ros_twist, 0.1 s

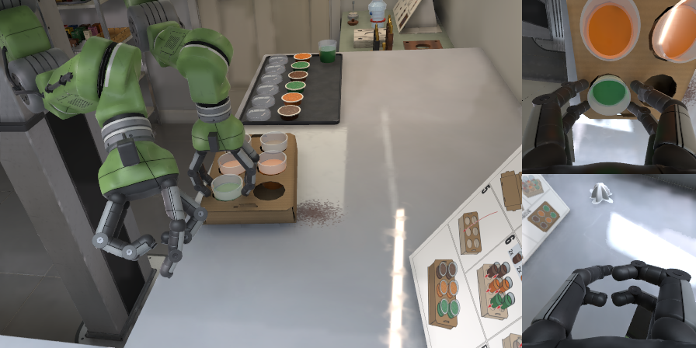R 411 -529 180, 35 -61 -71, -87 -50 0, 0, tips 0 0 147, 18 11 108, -18 11 108, -18 -11 108. L 390 -205 61, 0 0 -100, 100 9 0, 59, tips 19 38 146, 18 -37 147, -18 -37 146, -18 37 146. Base. Camera 618 -856 545, -20 80 -56, 98 17 -9

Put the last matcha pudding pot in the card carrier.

right_twist: {linear: {x: 0.000, y: 0.000, z: 0.000}, angular: {x: 0.00, y: 0.00, z: 0.00}}
right_gripper: {position: 0.000}
right_thumb: {thumb_x: 0.000, thumb_y: 0.000, thumb_z: 0.000}
right_index: {index_x: 0.000, index_y: 0.000, index_z: 0.000}
right_middle: {middle_x: 0.000, middle_y: 0.000, middle_z: 0.000}
right_ring: {ring_x: 0.000, ring_y: 0.000, ring_z: 0.000}
left_twist: {linear: {x: 0.000, y: 0.000, z: 0.000}, angular: {x: 0.00, y: 0.00, z: 0.00}}
left_gripper: {position: 0.062}
left_thumb: {thumb_x: 0.000, thumb_y: 0.000, thumb_z: 0.000}
left_index: {index_x: 0.000, index_y: 0.000, index_z: 0.000}
left_middle: {middle_x: 0.000, middle_y: 0.000, middle_z: 0.000}
left_ring: {ring_x: 0.000, ring_y: 0.000, ring_z: 0.000}
cmd_vel: {linear: {x: 0.000, y: 0.000}, angular: {z: 0.00}}
